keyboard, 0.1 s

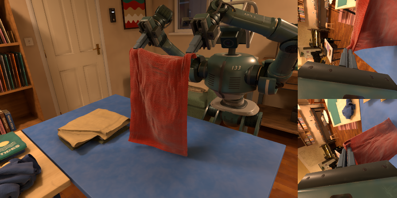R -49 88 749, -55 57 -61, 37 82 43, 4. L 128 94 609, -55 56 -62, 37 83 42, 3. Base. Camera 1311, -2 37 93, 100 6 0

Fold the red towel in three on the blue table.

R> a5 r3 s6 k1 j1 x3 L> a7 r2 s6 k1 j1 z3
